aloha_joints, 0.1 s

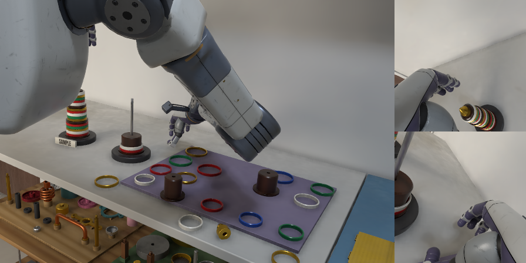R joints 36 31 -43 73 57 -35 -11, 675 -179 57, 20 18 -96, 85 47 26, 60, tips 50 13 103, 21 87 124, 5 89 115, -12 78 109, -26 70 95. L joints 83 31 -72 94 53 -85 58, 640 110 338, 0 0 -100, -100 0 0, 96, tips 15 12 123, 21 -106 124, 4 -106 125, -13 -107 122, -28 -104 102. Torso joints 802. Base. Camera -427 -375 468, 94 11 -32, 14 -99 7
[1.453, 0.549, -1.258, 1.641, 0.929, -1.492, 1.016, 1.00, 0.015, 0.012, 0.123, 0.021, -0.106, 0.124, 0.004, -0.106, 0.125, -0.013, -0.107, 0.122, -0.028, -0.104, 0.102, 0.634, 0.547, -0.749, 1.268, 1.002, -0.613, -0.193, 0.62, 0.050, 0.013, 0.103, 0.021, 0.087, 0.124, 0.005, 0.089, 0.115, -0.012, 0.078, 0.109, -0.026, 0.070, 0.095, 0.802, 0.000, 0.000, 0.000]

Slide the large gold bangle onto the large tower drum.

[1.453, 0.549, -1.258, 1.642, 0.929, -1.492, 1.016, 1.00, 0.015, 0.012, 0.123, 0.021, -0.106, 0.124, 0.004, -0.106, 0.125, -0.013, -0.107, 0.122, -0.028, -0.104, 0.102, 0.675, 0.564, -0.740, 1.115, 1.261, -0.591, -0.476, 0.69, 0.050, 0.013, 0.104, 0.021, 0.091, 0.126, 0.005, 0.098, 0.116, -0.013, 0.088, 0.111, -0.027, 0.077, 0.097, 0.802, 0.000, 0.000, 0.000]
